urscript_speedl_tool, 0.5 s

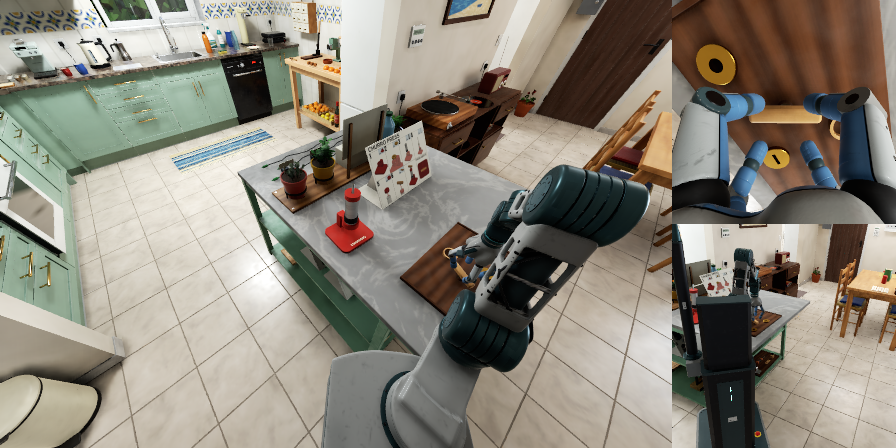R 458 680 411, 0 100 0, 46 0 89, 66, tips 0 -42 157, 43 0 158, 0 42 157, -43 0 157. Base. Camera 753, 0 74 68, 100 0 0

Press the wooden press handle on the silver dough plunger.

speedl(in_tool([0.001, 0.001, 0.025, 0.00, 0.01, 0.00]), a=5)
rq_move(167)
set_thumb([0.000, 0.012, 0.000])
set_index([-0.014, 0.000, 0.000])
set_middle([0.000, -0.008, 0.000])
set_ring([0.012, 0.000, 0.000])
set_base([0.000, 0.000, 0.000])
